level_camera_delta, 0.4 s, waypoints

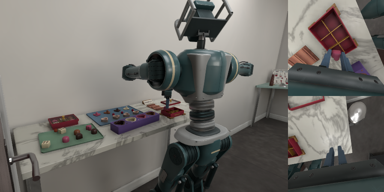R 446 331 1387, -1 100 -1, 78 1 62, 13. L 179 386 1212, 0 100 1, -17 1 -98, 30. Base. Camera 1331, 1 25 97, 100 -3 0

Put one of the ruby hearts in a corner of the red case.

R500500500500500500500 L499523500500500499499 B500500500
